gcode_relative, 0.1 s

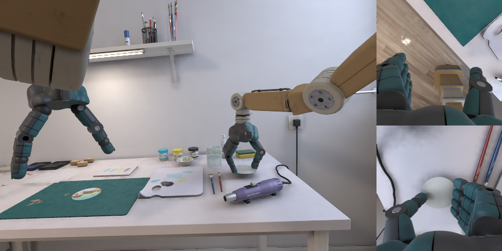R 634 -475 50, 3 -1 -100, 71 70 2, 65, tips 0 -46 180, 43 45 184, 14 45 184, -14 45 184, -43 45 184. L 697 154 230, 0 0 -100, 0 -100 0, 156, tips 0 97 180, 43 -93 183, 14 -93 183, -14 -93 183, -43 -93 183. Camera 142 247 333, 75 -65 -12, -66 -75 -7

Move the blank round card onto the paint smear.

T1 G91 G1 X0.5 Y-0.6 Z-6.9 A0.0 B0.0 C0.0 S50.6
